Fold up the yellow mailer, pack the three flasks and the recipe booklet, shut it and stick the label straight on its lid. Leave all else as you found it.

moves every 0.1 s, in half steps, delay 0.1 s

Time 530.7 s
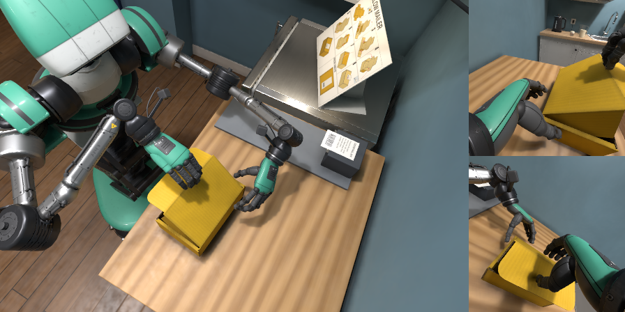C561 R480668329522596485580474446048t515515624i521577625m504578625r487579622l472581609e398657287 L515696326431572495497504600088t515505624i521401626m504402626r487401622l472401605e502680418

R521532484
R525528484499500498500t500504500 L500500500502500499500
R527524482498500497500t500505500
R527520480t500507500
R526516481498500497500
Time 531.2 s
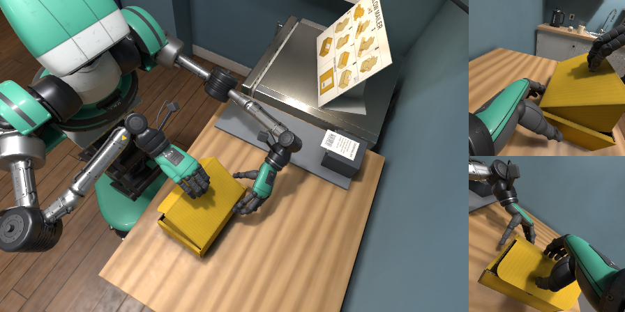C561 R486676326523596485580472446051t514511625i521577625m504578625r487579622l472581609e398661287 L515700326429571499499500600096t515509624i520396625m504398626r487397622l472399604e502680417

R518510487t501509499
L500500500i501503501
Rt502508499
Li501503501
Li502503501
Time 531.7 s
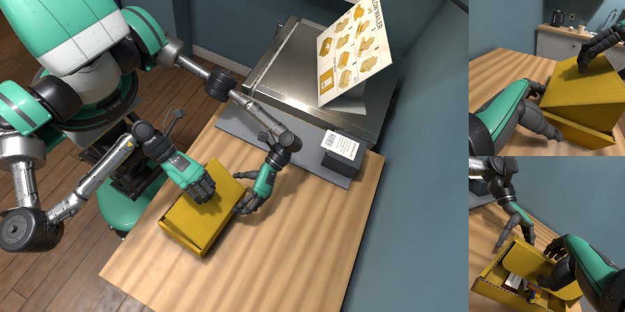C561 R489678323524596484579471446047t514516624i521577625m504578625r487579622l472581609e398662287 L515700326429571499498500600096t515509624i520396625m504398626r487397622l472399604e502680417

Rt502505500 Li502504501
hold
R500502500498500497500
R494512505490500487500t503504500 Li501504501
R487522510484500479500e480510493
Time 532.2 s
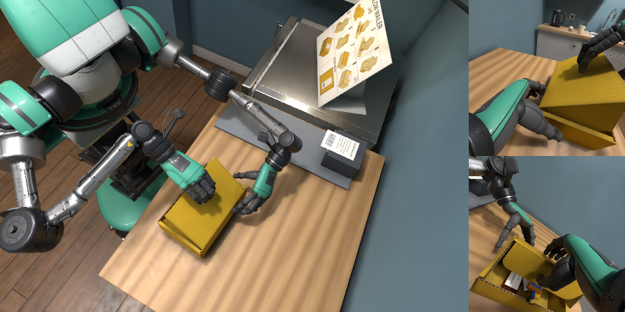C561 R489678323525595483579470447046t514517624i521577625m504578625r487579622l472581609e398662287 L515700326430571499498500600096t515509624i521397625m504398626r487397622l472399604e502680417

R484526512490500483500
R484524512498500494500
R484522512507500510500t501503500 Li501504501
R486522511514500522500t501503500i499498500
R489520508519500528500i499497500m500496500 Li501504501
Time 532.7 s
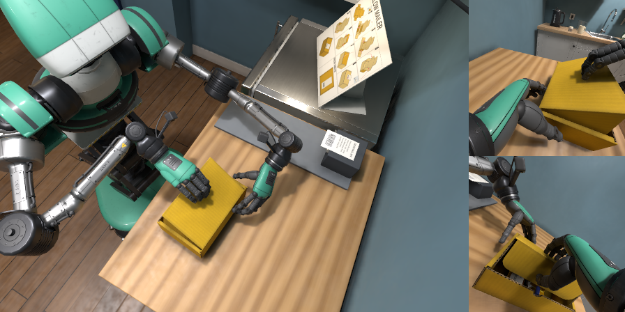C561 R486683325534591478576460449048t516517624i521580625m504580625r487579622l472581609e394665286 L515700326430571499498500600096t515509624i521398625m504398626r487397622l472399604e502680417

R492518506520500530500t499504500i500498500m500498500r500497500l500498500
R495516504520500530500t499508499i500497500r500496500l500496500
R495518504520500530500t499509498i500497499m500497499l500497500 Li500502501
R497522502520500527500t500510498i500496499m500496499l500498500 Li500501501
R498520501518500524500t500509499i500495500m500496500r500499500e511500504
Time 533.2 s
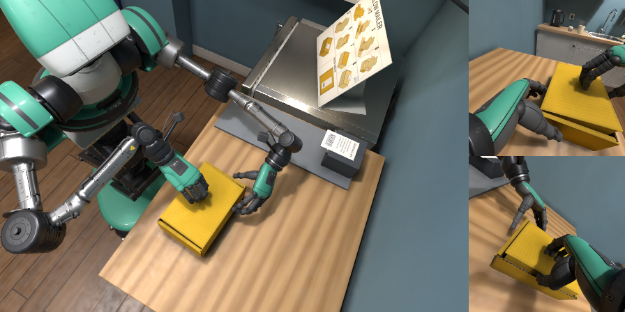C561 R483688328506600495583492444047t515519624i521579625m504582625r487576622l472577609e398665287 L515700326430571499499500600095t515509624i522400626m504398626r487397622l472399604e502680417

R498512501512500516500t500501500m500497500r500503500l500503500 Li500501500
R498504501t499490502i500502501
Rt500489501m500499500 Li500499500
Li500497499
Rt500497500
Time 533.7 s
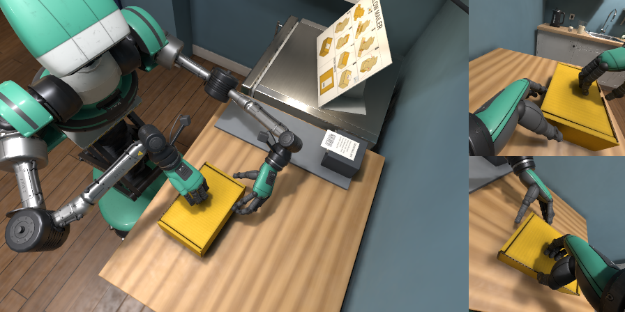C561 R482690328495600504583506444044t515519625i521577625m504577625r487578622l472580609e399665288 L515700326429571499498500600094t515509624i521401626m504398626r487397622l472399604e502680417

Li500497499
R499500498 L501490502
R498478494500496503500 L512454506i500496499
R495454484498488501500t500502500i500499500r500499500l500499500 L524418512499498498500t500497501i500495499m500502500r500502500
R488454457499468498500t500501500 L527414520493494490500t500494502i500499500m500501500l500502501
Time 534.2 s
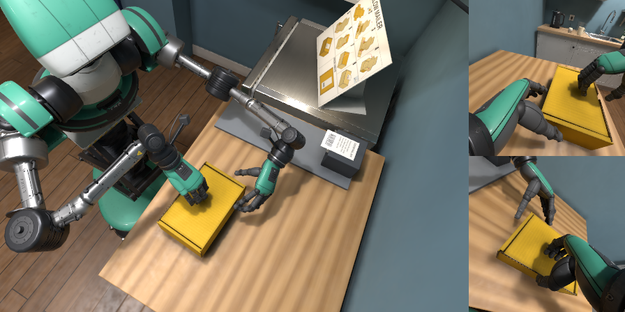C561 R482687327494600504584507446047t515516625i521578626m504577625r487578622l472580609e399665288 L517694327429571499498500600095t515509624i521399626m504398626r487398622l472399604e502678416

R480470433500450497500t500501500 L528428527487490482500t500489502i500503501m500502500r500504500l500503502e521484544
R477482420500444497500t500506499i500497499m500499500r500499500l500499500 L524446529483486480500t500497500i500503500m500504500r500504500l500501500
R477484420500442497500t500502500i500498500m500498500r500498500l500498500 L522460529482484479500t500500499i500506500r500504500l500501501
R478486421500440497500t500504500i500497500m500499500 L520466530480486477500t500502499i500507500m500504500r500504500l500504502
R478486421499442498500t500508499i500495500m500498500 L521468532482484476500t500499499i500506499m500504500r500504500l500505502
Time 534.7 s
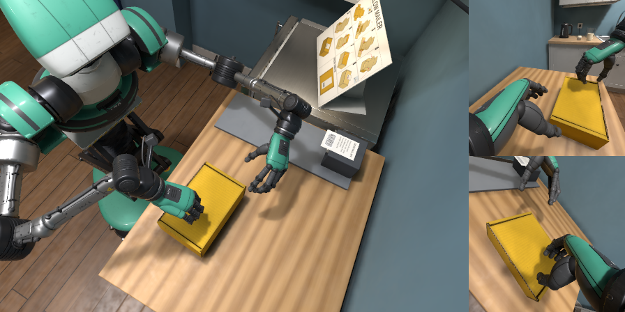C561 R477680309495600501599505491041t515520624i521575625m504576625r487576622l472578609e383664283 L524678333444581481488515598083t515502625i521404627m504403626r487403622l472402606e507675428

R477486420499442498500t500501500i500499500m500500501 L522472533483482478500t500497500i500501499m500504500r500504500l500503501
R478488424500440497500t500498500m500498500r500499500l500499500 L525476536483480478500t500494500i500502500m500505500r500504500l500503501
R478492434500440497500e500496500 L530482540485476476500t500496500i500503500m500505500r500504500l500505502
R479498446499442498500e510494500 L537488542486472475500t500494500i500507500m500507500r500504500l500508502
R480502457496442498500 L546500551489464476500t500497500i500508500r500504500
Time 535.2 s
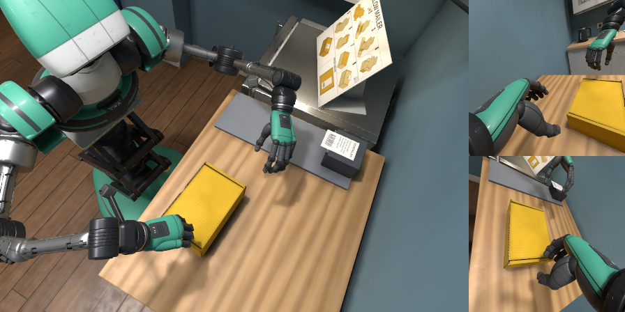C561 R471677289497600499589503545038t515521624i521574625m504574625r487575622l472577609e376664282 L533671342470586459475534591072t515497625i521410626m504410626r488409622l472409609e507679445

R483506468496440498500 L552512556489458476500t500494500i500509500m500505500r500507500l500505500
R484506475496440498500 L556516558491456474500t500491500i500503500m500505500r500504500l500504500
R484508479496448498500 L558520557491454474500t500490500i500503500m500505500r500507500l500504500
R490506487499470498500 L558520557491452474500t500492500i500505500m500505500l500505500
L556522558492452473500t500497500i500504500m500505500r500507500l500504500
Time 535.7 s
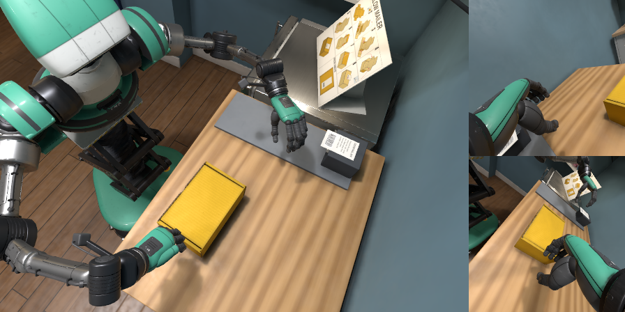C561 R467679281501600495556503582039t515520624i521574625m504574625r487575622l472577609e383664283 L549675357510584447453551572052t515486625i521419626m504418626r488418622l473418609e502681468

R500498500498498501500 L558522557492452473500t500497500i500505500m500505500r500505500l500504500
L559522556491452474500t500497500i500506500m500506500r500505500l500504500
R500500500 L559522556491452474500t500496500i500507500m500506500r500505500l500504500
R500502500500502500500 L561522554492450473500t500493500i500507500m500506500r500506500l500504500
L561524554492450473500t500495500i500506500m500506500r500506500l500505500
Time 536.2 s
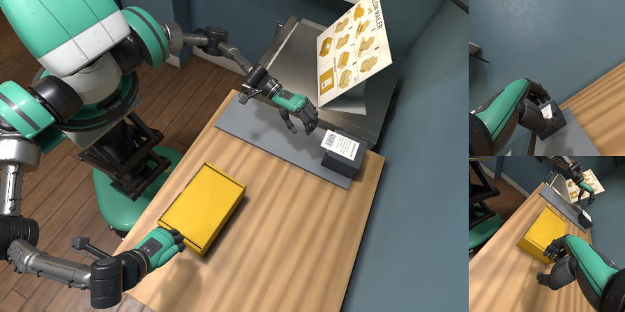C561 R467679280501600495555504584039t515520624i521574625m504574625r487575622l472577609e384664283 L564679371548574453443568546039t515481625i521427626m504426626r488425622l473424609e495686479

R499498498500500500500 L556524551492454476500t500495500m500506500r500506500
R498498501 L534516532495472486500t500496499i500504499m500502499l500504500
Lt501487497i500507498m500503499
L502502503500496500500t500497499i500502499
Lt500501500i500498500m500501500
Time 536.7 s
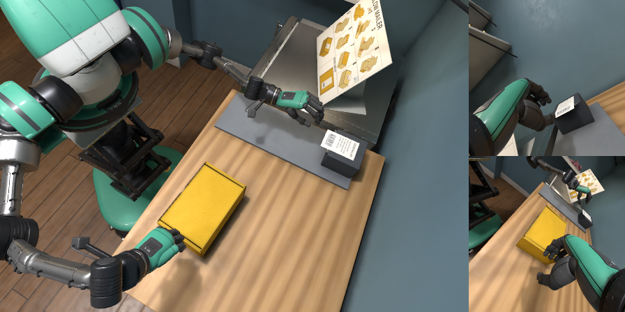C561 R467679281501600495555504583039t515520624i521574625m504574625r487575622l472577609e384664283 L575683381572561467444579526019t516469623i521437625m504433625r488433622l473430609e489700474

L500502500
hold
hold
hold
L503500500
hold
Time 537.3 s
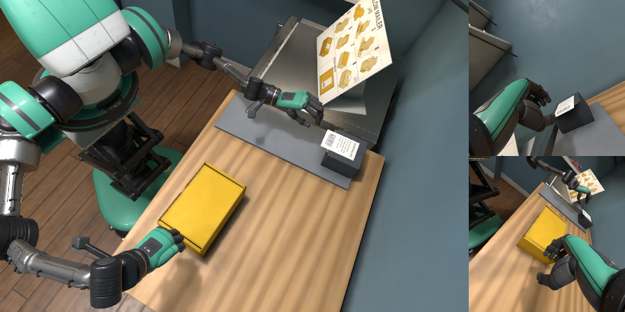C561 R467679281501600495555504583039t515520624i521574625m504574625r487575622l472577609e384664283 L575683381572561467444579525024t515473624i521434625m504434625r488433622l473431609e489700474

R501498502
hold
hold
Le507484510
L499498498e518456524
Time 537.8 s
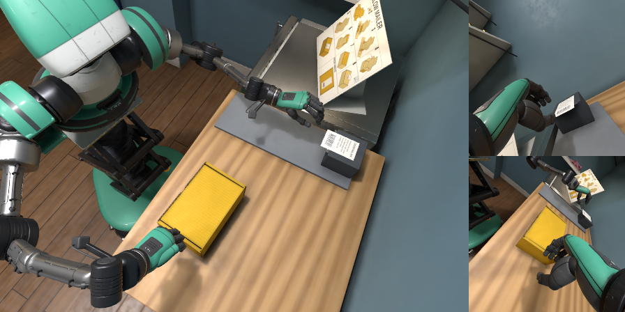C561 R467679281501600495555504583039t515520624i521574625m504574625r487575622l472577609e384664283 L576683381572562467444579525024t515473624i521434625m504434625r488433622l473431609e489700474

L500496500e524438532
Le523436530
L498498501500500500500e521438524
Le517440520
Le515446514
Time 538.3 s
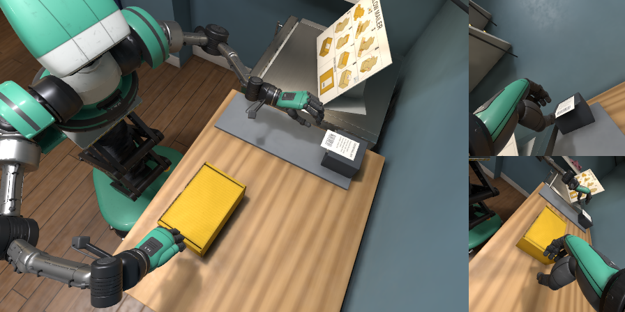C561 R467679281501600495555504583039t515520624i521574625m504574625r487575622l472577609e384664283 L576683381572561468444579525024t515473624i521434625m504434625r488433622l473431609e494686480

L500498500500500500500e513450510
L500498500e510456507
Le508460507
L500500500500500500500e508464504
L500498500e507466502
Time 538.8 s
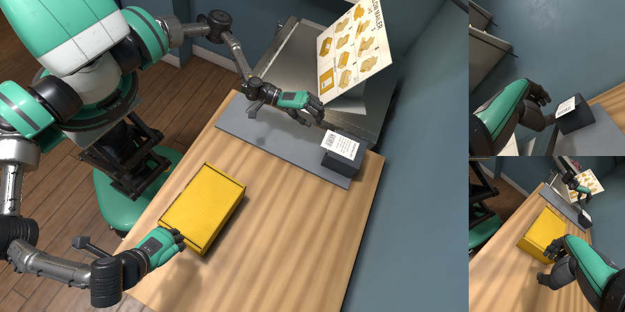C561 R467679281501600495555504583039t515520624i521574625m504574625r487575622l472577609e384664283 L576683381572562468444579525024t515473624i521434625m504434625r488433622l473431609e497673483

Le506468501
Le504472502
hold
hold
hold
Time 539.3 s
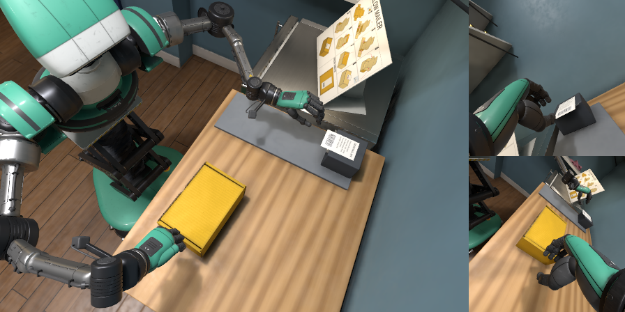C561 R467679281501600495555504583039t515520624i521574625m504574625r487575622l472577609e384664283 L576683381572562468444579525024t515473624i521434625m504434625r488433622l473431609e499666483

hold
L500522497495500486500
L502544493489500476500
L506554491488500474500
L509550488489500476500
L513534488492500483500
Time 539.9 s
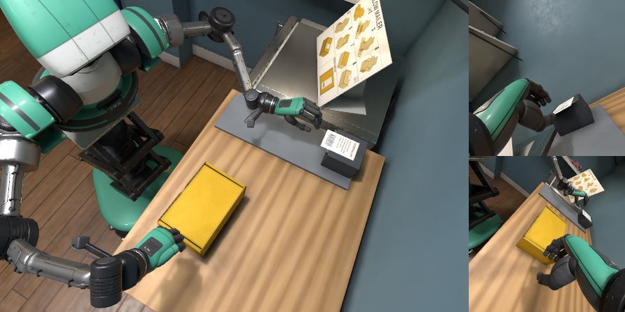C561 R467679281501600495555504583039t515520624i521574625m504574625r487575622l472577609e384664283 L577690380579550464455587520024t515473624i521434625m504434625r488433622l473431609e499671481

L519518488497500492500
L515504494
hold
L500498500
hold
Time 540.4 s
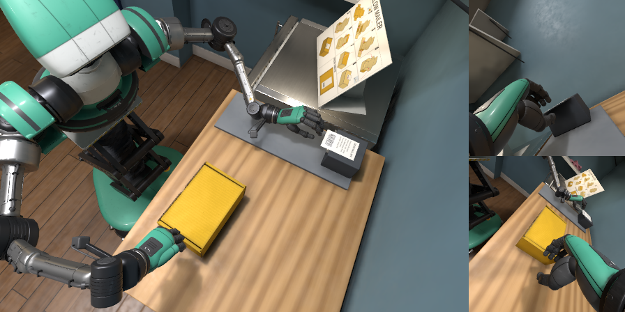C561 R467679281501600495555504583039t515520624i521574625m504574625r487575622l472577609e384664283 L580695377583542463462591518024t515473624i521434625m504434625r488433622l473431609e501675476

L502500499
L514502495
L526504491
L529504488
L529502488e511502474
L526500488
